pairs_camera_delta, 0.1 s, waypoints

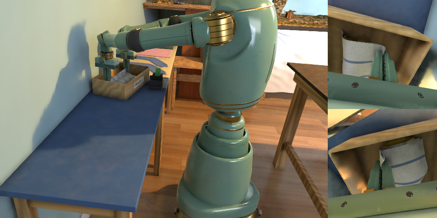R -220 -231 1545, -6 89 46, 95 19 -25, 3. L -292 -148 1362, -6 89 44, -95 -19 24, 3. Base. Camera 555, 6 -89 -44

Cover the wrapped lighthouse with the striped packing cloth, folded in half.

R: position x=-1 y=+0 z=+0 rotation rx=+0.0 ry=-0.4 rz=-0.3 grip=+17 | L: rotation rx=+0.2 ry=+0.5 rz=+0.5 grip=+17 | base forward=+0 left=+0 turn_left=+0.0
